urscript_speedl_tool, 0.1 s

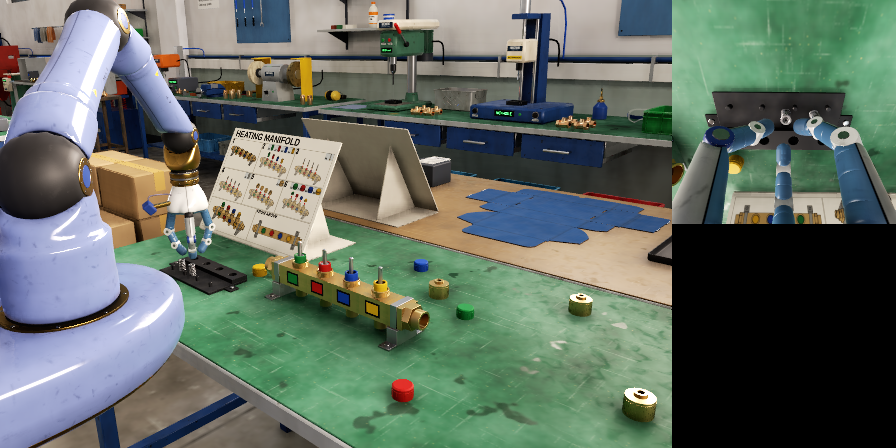R -329 440 1242, 0 100 0, -27 0 96, 27, tips 0 -22 146, 19 11 146, -19 11 146. Base. Camera 506, -1 30 95, 100 3 0

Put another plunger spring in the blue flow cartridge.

speedl(in_tool([-0.003, 0.004, 0.003, 0.00, 0.00, 0.00]), a=5)
rq_move(206)
set_thumb([0.000, 0.000, 0.000])
set_index([0.000, 0.000, 0.000])
set_middle([0.000, 0.000, 0.000])
set_base([0.000, 0.000, 0.00])
